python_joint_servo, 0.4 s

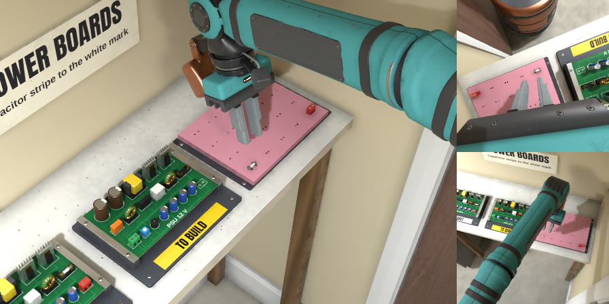R joints 5 15 92 -1 92 -4, 725 -59 55, -33 1 -94, 1 100 0, 19. Camera 174 539 873, 48 -48 -73, -68 -73 3
arm.servo_j([0.083, 0.264, 1.609, -0.020, 1.599, -0.068])
arm.gripper.move(0.019)

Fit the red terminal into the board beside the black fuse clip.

arm.servo_j([0.118, 0.224, 1.682, -0.295, 1.413, -0.973])
arm.gripper.move(0.018)
